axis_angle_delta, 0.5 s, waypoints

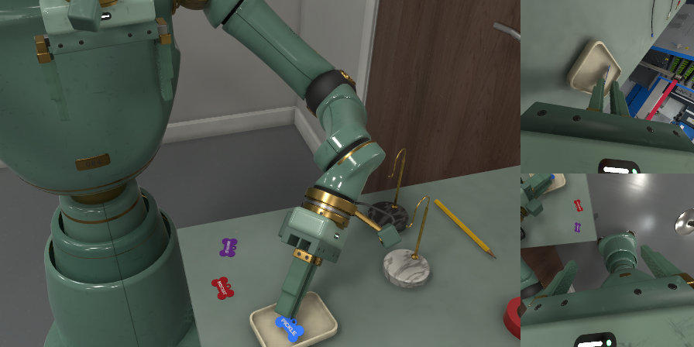R 410 39 268, 0 0 -100, 0 -100 0, 110. L 595 184 31, 43 -60 -67, 39 -55 74, 12. Camera 978 -9 570, -74 30 -61, 38 92 0

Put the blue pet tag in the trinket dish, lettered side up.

right position: 0.0 0.0 0.0
left position: -1.1 1.5 1.4; rotation: 0.40 -0.91 -0.07 0.5; gripper: 1.9
